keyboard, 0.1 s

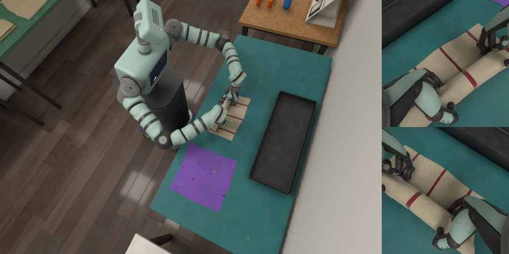R 43 1084 532, -41 76 50, 70 62 -36, 17, tips 14 18 91, 15 58 92, 5 38 54. L 103 1082 643, -64 76 5, -70 -61 36, 22, tips 13 -15 92, 14 -60 91, 5 -38 52. Base. Camera 1117, -9 91 41, 99 10 0

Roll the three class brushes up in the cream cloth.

R> d3 f5 s2 k2 l4 x15 L> d4 f5 s2 k2 l3 x15
